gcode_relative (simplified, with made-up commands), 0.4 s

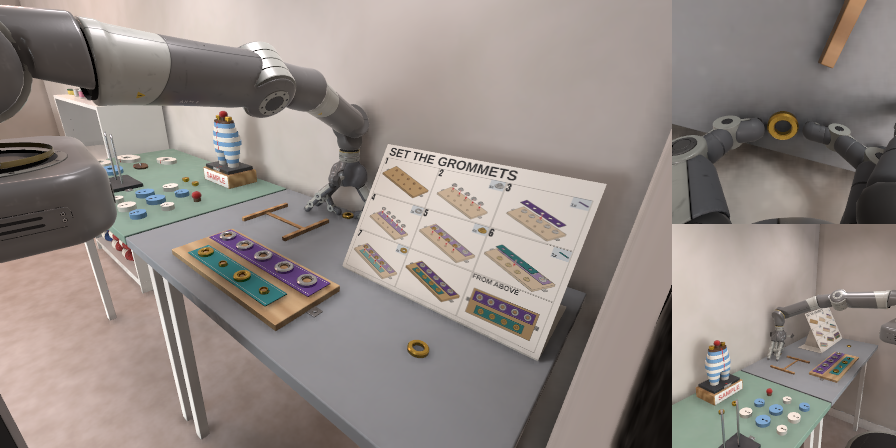R 791 201 3, 0 0 -100, -41 91 0, 42, tips 0 -34 158, 30 125 157, 0 31 159, -30 122 159. Camera 108 -553 435, 59 70 -41, 77 -64 1

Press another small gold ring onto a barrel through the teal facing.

G91 G1 X0.1 Y-0.2 Z-0.6 A0.0 B0.0 C0.0 S31.1
M100 (thumb) 0.0 6.1 -0.2
M100 (middle) 0.0 -4.9 0.1
M100 (ring) 0.0 -1.3 1.2
